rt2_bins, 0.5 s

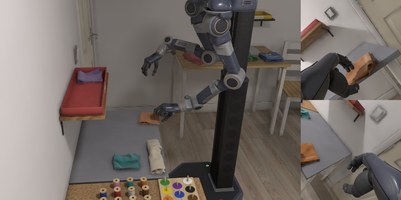R 345 -243 203, 19 8 -98, 89 41 20, 39, tips 15 20 124, 24 74 125, 6 74 125, -10 41 66, -22 39 59. L 308 11 25, 56 -6 -83, -82 8 -56, 41, tips 15 -19 124, 24 -74 126, 6 -74 126, -10 -40 66, -21 -39 60. Base. Camera 515 1616 942, -8 -89 -44, -100 9 0

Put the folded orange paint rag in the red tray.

0 128 128 128 128 128 128 150 128 128 128 128 128 128 128 128 128 128 128 128 128 128 128 130 129 115 128 128 128 147 128 128 128 128 128 128 128 128 128 128 128 128 128 128 128 128 128 128
